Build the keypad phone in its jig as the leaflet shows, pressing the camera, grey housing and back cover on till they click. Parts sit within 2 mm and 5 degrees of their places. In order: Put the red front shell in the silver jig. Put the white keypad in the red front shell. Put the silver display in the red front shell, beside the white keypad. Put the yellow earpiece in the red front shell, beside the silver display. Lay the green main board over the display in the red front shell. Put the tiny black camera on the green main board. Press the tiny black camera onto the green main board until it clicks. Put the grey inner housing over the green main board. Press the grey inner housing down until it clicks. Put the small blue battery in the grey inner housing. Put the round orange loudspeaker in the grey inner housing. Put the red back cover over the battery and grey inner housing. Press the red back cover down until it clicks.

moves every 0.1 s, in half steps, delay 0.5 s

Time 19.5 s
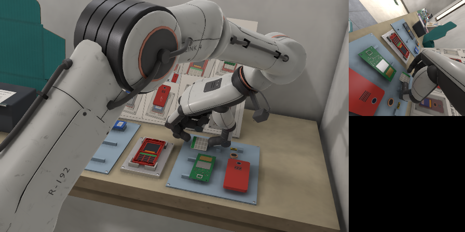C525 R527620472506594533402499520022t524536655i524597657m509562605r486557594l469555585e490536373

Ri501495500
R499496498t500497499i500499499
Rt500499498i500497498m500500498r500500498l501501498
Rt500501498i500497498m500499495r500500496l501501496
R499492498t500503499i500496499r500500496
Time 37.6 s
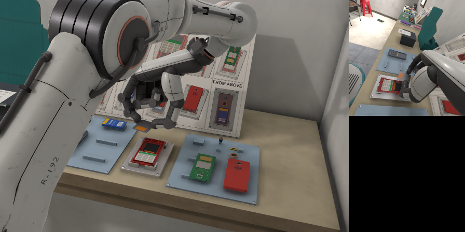C525 R497611462490597477407500537015t525541655i525590657m509564589r486560580l469560572e483539382

hold
hold
hold
hold
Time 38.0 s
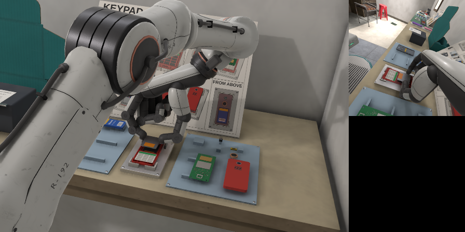C525 R499617460492596474404499528015t525541655i525590657m509564589r486560580l469560572e485542385

hold
hold
R497500499
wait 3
R500502500498498501500
R500508500
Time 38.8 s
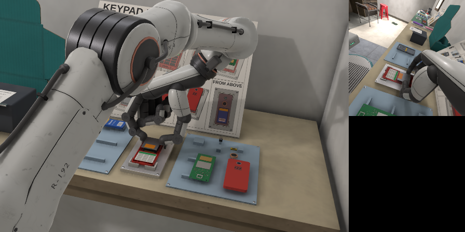C525 R500618460493596474404500527015t525541655i525590657m509564589r486560580l469560572e485542385

R500510500
R499504498
hold
hold
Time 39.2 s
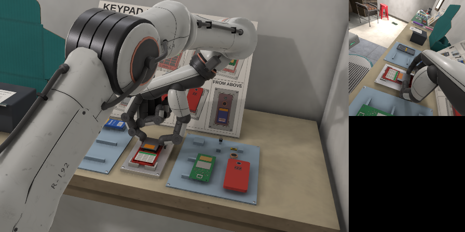C525 R499618460493596473404500527015t525541655i525590657m509564589r486560580l469560572e485543385

hold
Rt501503499i500498499
Rt500500501i500499500
Rt500499500i500501500
Rt500498500i500502500
Rt500497500i500503500
Rt499497500
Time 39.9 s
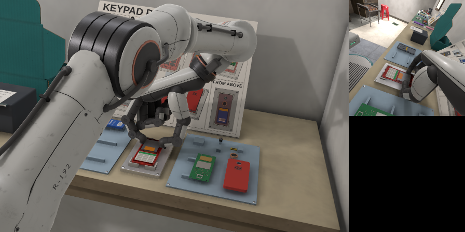C525 R499619461493596473404500526015t525541655i525590656m509564589r486560580l469560572e485544386

R499500498t499497500i499503500
hold
R499494498t499498501
R501484497i500501501
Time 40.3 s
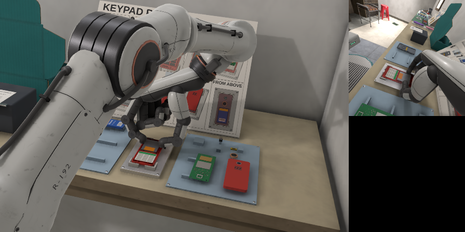C525 R499619461493596473404500526016t525540654i525590656m509564589r486560580l469560572e485544386

R505478497t500501500i500501500m500499503r500499502l500499502
R513478498m500499508r500499505l500498505
R515484499t500502500m500499508r500499505l501496506
R511492499m500500509r500498509l501498507
Rt500501500m500499508
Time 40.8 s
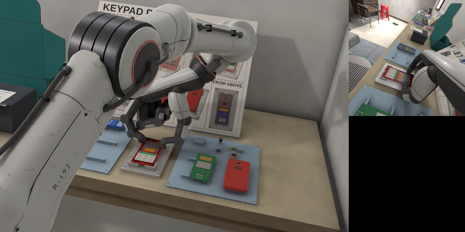C525 R499619460493596473404500526022t524536655i524594656m509564589r486560580l469560572e485544386

R501498497m500499506r500499507l500501504
Rr500500503l501500502
Rm500500502r500500502l501500502
Rr500500501
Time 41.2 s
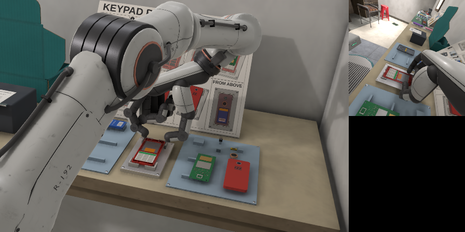C525 R502615461493596473404500526020t524538655i524595656m509563597r486559585l469556577e486545386

Rl500499502
hold
R502490499499502498500t499494500i499506500
R508476498499504498500t496489508i497511509
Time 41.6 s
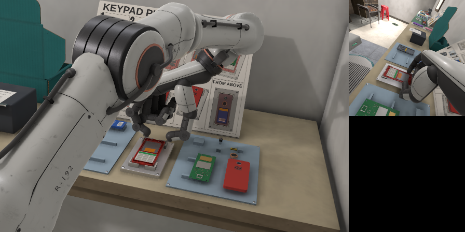C525 R502615460493596473404500526018t524539655i524595656m509562605r486557593l470556583e487545386

R519456497501514497500t495487516i497515519
R534440497499528494500t499488519i499508516
R547444495499546489500i500504509
R556466495499562485500t501496505i500501503
R560484495498570483500t500496501
R558494496499574480500t500499500
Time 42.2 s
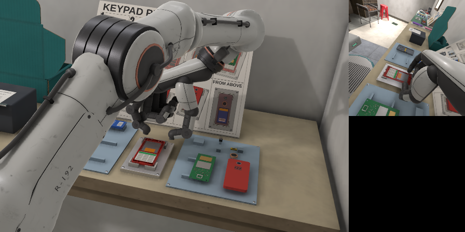C525 R504612461493596473404501529031t522531660i522604663m509562606r486557594l469555585e487544385

R558498496498576479500t500501500
R558498496500576478500
R558498496501574479500t500501500
R558498496500576478500
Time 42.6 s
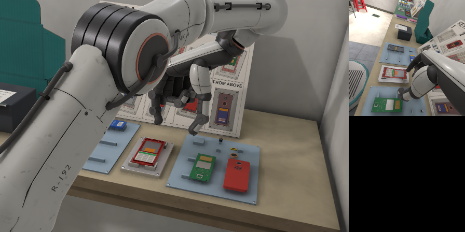C525 R515602460491596474423510563045t521521676i521612676m509562606r486557594l469555585e487536376

R558504496500570478500
R556514497501560479500
R547522497501544484500
R532524498500526491500
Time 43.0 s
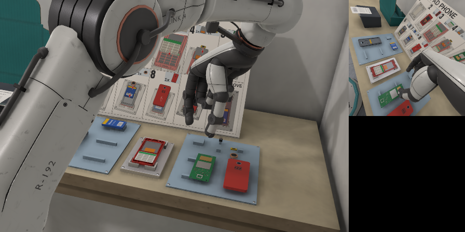C525 R526602460490596475464520591045t521521676i521612677m509562606r486557594l469555585e483529367

R521520498499512494500
R510514497500504496500
R504506498
R501500497
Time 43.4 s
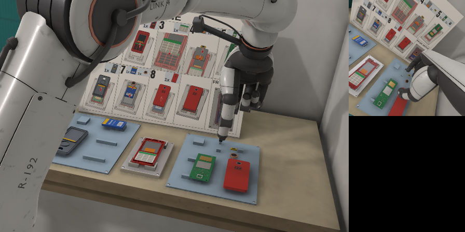C525 R540604459491597479522523595045t521521676i521612677m509562606r486557594l469555585e478523361

hold
hold
hold
hold
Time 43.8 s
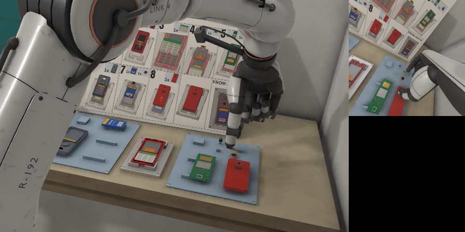C525 R544608459492598479531522593045t521521676i521612677m509562606r486557594l469555585e479524361

R495512498
R492524497
R495530498
R497526499
R496518497
R499508498
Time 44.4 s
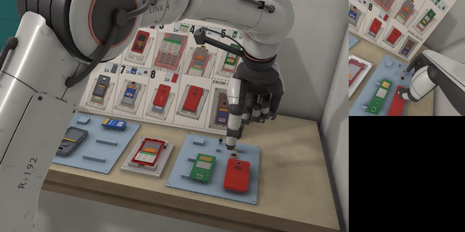C525 R544609459493598479531522593045t521521676i521612677m509562606r486557594l469555585e478523361

Ri500502500
R496506497
R490506498i500503500
R483504502i500504501
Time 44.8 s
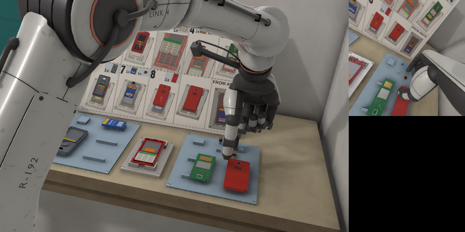C525 R544615459493598480531521593044t521521676i521611676m509562606r486557594l469555585e479524362

R480504505
R482504504
R485506501i500504500
R490506498
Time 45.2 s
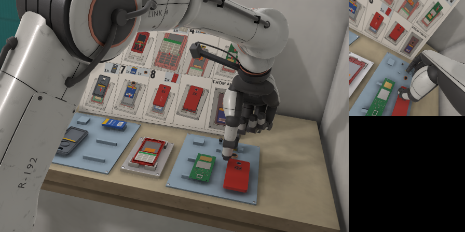C525 R543615460493598480531521593044t521521676i521610676m509562606r486557594l469555585e478523361

R495506498
R496504497
R498494496
R498482496
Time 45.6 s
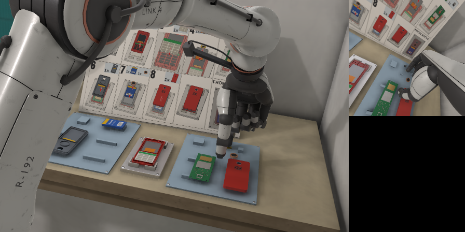C525 R540615461493598481531521593044t521521676i521612676m509562606r486557594l469555585e477523361

R499474498i501500500
R499472498i500498500
R499480498
R499488498
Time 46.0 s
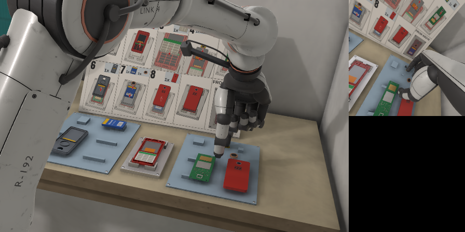C525 R539614461493598480531521593046t521521676i521614676m509562606r486557594l469555585e476523361

Ri500499500
hold
hold
R503498501504500498500t500502496i500494490
